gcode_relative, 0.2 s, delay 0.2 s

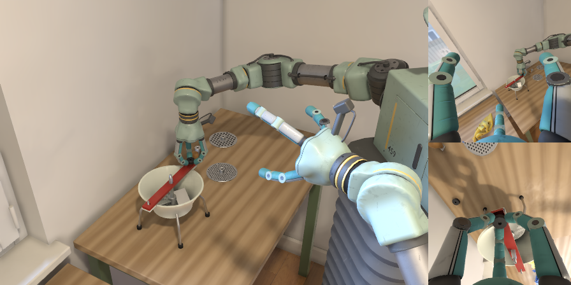R 547 -426 181, 1 0 -100, -3 100 0, 21, tips 0 -18 146, 16 9 146, -16 9 146. L 431 100 607, 43 -90 -7, -88 -44 17, 142, tips 0 82 147, 71 -41 147, -71 -41 147. Base. Camera 641 762 1050, -12 -82 -56, -99 15 -1

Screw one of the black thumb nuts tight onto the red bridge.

T1 G91 G1 X0.0 Y0.0 Z0.0 A0.2 B0.0 C-22.8 S5.7
